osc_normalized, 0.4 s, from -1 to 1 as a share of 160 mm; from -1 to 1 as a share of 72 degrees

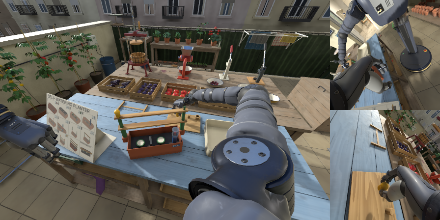R 509 -607 79, 0 -1 -100, 100 -4 0, 18, tips 14 30 124, 24 62 126, 6 64 125, -9 40 59, -21 40 53. L 523 52 315, 0 0 -100, 84 54 0, 31, tips 16 -24 125, 24 -70 126, 6 -70 125, -10 -40 66, -21 -39 59. Base. Head -46 40. Camera 110 -62 681, 53 -55 -65, -72 -69 0

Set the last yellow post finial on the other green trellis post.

[-0.019, 0.021, 0.574, -0.002, -0.007, -0.032, 0.94, 0.004, 0.008, -0.004, -0.005, -0.006, 0.000, -0.004, -0.014, -0.004, -0.006, 0.006, -0.007, -0.002, 0.006, -0.006, 0.000, 0.000, 0.000, 0.000, 0.000, 0.000, 0.35, 0.000, 0.000, 0.000, 0.000, 0.000, 0.000, 0.000, 0.000, 0.000, 0.000, 0.000, 0.000, 0.000, 0.000, 0.000, 0.000, 0.000, 0.000, 0.000, 0.000]
